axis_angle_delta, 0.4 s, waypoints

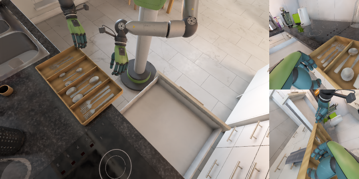R 550 -280 209, 30 -7 -95, 53 84 11, 32, tips 15 24 124, 22 70 126, 4 71 125, -12 71 121, -28 72 110. L 657 -28 208, 34 -29 -89, -76 -65 -8, 32, tips 15 -23 124, 21 -70 126, 4 -70 125, -13 -70 122, -28 -73 109. Camera 1019 185 801, -44 -9 -90, -32 95 6

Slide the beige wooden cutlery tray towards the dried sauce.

right position: -3.7 3.4 -3.8; rotation: 0.38 0.83 -0.41 1.2; gripper: 3.2; thumb: 0.0 0.0 0.0; index: 0.0 0.0 0.0; middle: 0.0 0.1 0.0; ring: 0.0 0.0 0.0; little: 0.0 0.0 0.0
left position: -1.1 0.5 -4.0; rotation: -0.01 0.32 -0.95 1.6; gripper: 3.2; thumb: 0.0 0.0 0.0; middle: 0.0 0.0 0.0; ring: 0.0 0.0 0.0; little: 0.0 0.0 0.0
